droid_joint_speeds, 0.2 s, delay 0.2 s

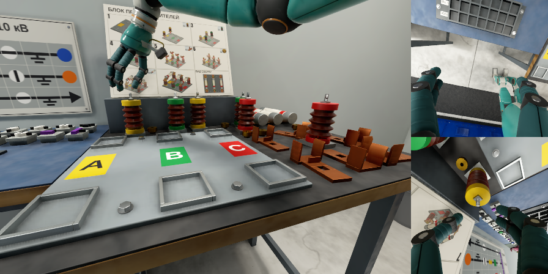R joints 108 41 -52 58 -98 81 80, 709 -65 154, 30 34 -89, -76 65 0, 57, tips 0 -38 145, 12 37 147, -12 37 147. L joints 131 92 -76 85 -72 115 -64, 477 405 298, 0 0 -100, 0 -100 0, 126, tips 0 75 145, 12 -74 147, -12 -74 147. Torso joints 393. Base. Camera 180 -43 144, 85 -44 -29, -46 -89 0

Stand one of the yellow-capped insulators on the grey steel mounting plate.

[-0.14, 0.01, -0.04, 0.11, -0.09, -0.15, 0.03, 0.60, 0.000, 0.023, -0.004, 0.000, -0.024, 0.000, 0.000, -0.024, 0.000, 0.00, 0.00, 0.00, 0.01, 0.00, 0.00, 0.01, 0.00, 0.000, 0.000, 0.000, 0.000, 0.000, 0.000, 0.000, 0.000, 0.000, 0.000, 0.000, 0.000, 0.00]
